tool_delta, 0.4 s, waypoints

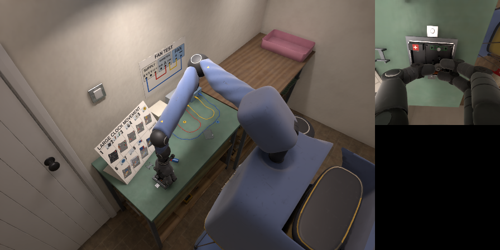R -140 1201 621, -5 100 -5, 76 0 -65, 6, tips 0 -16 159, 15 14 160, -15 10 160. Base. Camera 1233, 0 76 65, 100 1 0

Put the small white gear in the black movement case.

R500500503500500500497t500502499i500496498m500501501
